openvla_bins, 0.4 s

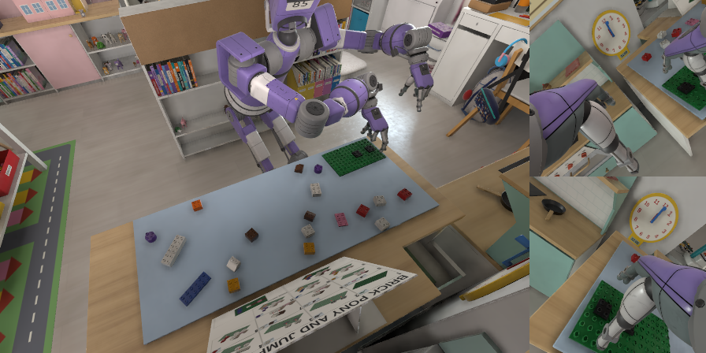R 433 -147 979, 6 65 76, 42 67 -61, 96, tips 15 -12 123, 23 104 125, 6 106 125, -10 40 66. L 582 -302 978, 6 64 77, -26 -73 63, 71, tips 15 12 123, 15 -104 124, 6 -44 74, -10 -41 66. Base. Camera 753, -5 -64 -77

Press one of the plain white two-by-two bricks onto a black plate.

123 143 97 128 128 128 204 128 139 129 128 117 128 128 116 128 128 128 128 128 128 128 128 128 128 189 128 128 128 128 128 128 128 128 128 128 128 128 128 128 128
